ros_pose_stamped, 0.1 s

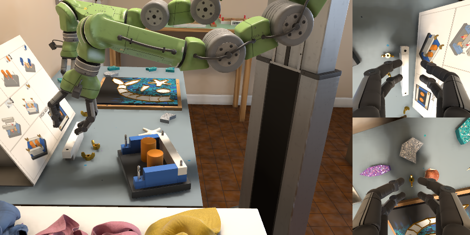R 498 -510 63, 0 0 -100, -68 -73 0, 27, tips 18 -21 147, 18 22 146, -18 22 147, -18 -21 147. L 651 -58 98, 30 -17 -94, 82 -46 34, 38, tips 18 27 147, 18 -27 146, -18 -27 146, -18 27 146. Base. Camera 874 805 500, -49 -77 -40, -85 52 3
right_pose: {position: {x: 0.4980, y: -0.5096, z: 0.0628}, orientation: {x: -0.931, y: 0.364, z: -0.001, w: 0.000}}
right_gripper: {position: 0.0267}
right_thumb: {thumb_x: 0.0182, thumb_y: -0.0212, thumb_z: 0.1465}
right_index: {index_x: 0.0184, index_y: 0.0216, index_z: 0.1463}
right_middle: {middle_x: -0.0184, middle_y: 0.0217, middle_z: 0.1465}
right_ring: {ring_x: -0.0184, ring_y: -0.0214, ring_z: 0.1467}
left_pose: {position: {x: 0.6514, y: -0.0585, z: 0.0978}, orientation: {x: 0.849, y: 0.499, z: 0.087, w: 0.150}}
left_gripper: {position: 0.0379}
left_thumb: {thumb_x: 0.0184, thumb_y: 0.0269, thumb_z: 0.1466}
left_index: {index_x: 0.0184, index_y: -0.0270, index_z: 0.1465}
left_middle: {middle_x: -0.0184, middle_y: -0.0270, middle_z: 0.1465}
left_ring: {ring_x: -0.0184, ring_y: 0.0271, ring_z: 0.1465}
base: {forward: 0.0000, left: 0.0000, turn_left: 0.000}

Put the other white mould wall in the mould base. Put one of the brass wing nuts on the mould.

right_pose: {position: {x: 0.4977, y: -0.5088, z: 0.0416}, orientation: {x: -0.934, y: 0.356, z: 0.000, w: 0.000}}
right_gripper: {position: 0.0181}
right_thumb: {thumb_x: 0.0182, thumb_y: -0.0168, thumb_z: 0.1465}
right_index: {index_x: 0.0184, index_y: 0.0178, index_z: 0.1463}
right_middle: {middle_x: -0.0184, middle_y: 0.0172, middle_z: 0.1465}
right_ring: {ring_x: -0.0184, ring_y: -0.0168, ring_z: 0.1467}
left_pose: {position: {x: 0.6418, y: -0.0753, z: 0.0869}, orientation: {x: 0.849, y: 0.498, z: 0.087, w: 0.150}}
left_gripper: {position: 0.0323}
left_thumb: {thumb_x: 0.0184, thumb_y: 0.0249, thumb_z: 0.1466}
left_index: {index_x: 0.0184, index_y: -0.0250, index_z: 0.1465}
left_middle: {middle_x: -0.0184, middle_y: -0.0250, middle_z: 0.1465}
left_ring: {ring_x: -0.0184, ring_y: 0.0251, ring_z: 0.1465}
base: {forward: 0.0001, left: 0.0000, turn_left: 0.000}
